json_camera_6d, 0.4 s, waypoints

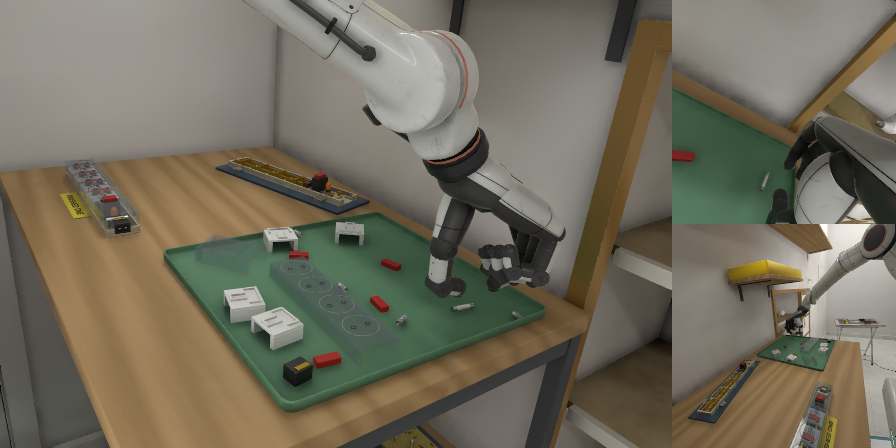R 170 86 684, -9 92 39, 92 -7 38, 18, tips 24 39 155, 24 94 156, 9 62 105, -14 57 94, -30 55 84. Camera 365, 8 -92 -38
{"arm": {"position": [0.170, 0.086, 0.684], "rotation": [-0.377, -0.391, 0.840, 0.922, -0.073, 0.380], "gripper": 0.018, "thumb": [0.024, 0.039, 0.155], "index": [0.024, 0.094, 0.156], "middle": [0.009, 0.062, 0.105], "ring": [-0.014, 0.057, 0.094], "little": [-0.030, 0.055, 0.084]}}

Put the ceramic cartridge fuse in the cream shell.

{"arm": {"position": [0.162, 0.098, 0.705], "rotation": [-0.376, -0.386, 0.843, 0.923, -0.076, 0.377], "gripper": 0.018, "thumb": [0.024, 0.039, 0.155], "index": [0.024, 0.094, 0.157], "middle": [0.009, 0.062, 0.105], "ring": [-0.014, 0.056, 0.094], "little": [-0.030, 0.055, 0.084]}}
